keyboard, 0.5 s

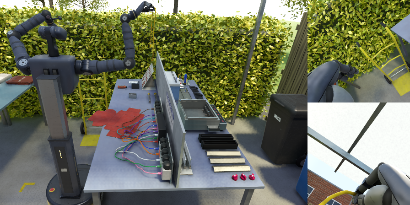R 4 50 1602, 98 17 14, 17 -99 1, 0, tips 14 44 125, 16 53 126, 7 45 63, -10 43 56, -22 42 51. L -890 328 1941, 0 100 0, 6 0 -100, 96, tips 15 12 123, 21 -106 124, 4 -106 125, -13 -107 122, -28 -104 102. Base. Camera 1081, 2 45 89, 100 -4 0

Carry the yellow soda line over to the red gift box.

R> f10 L> f10
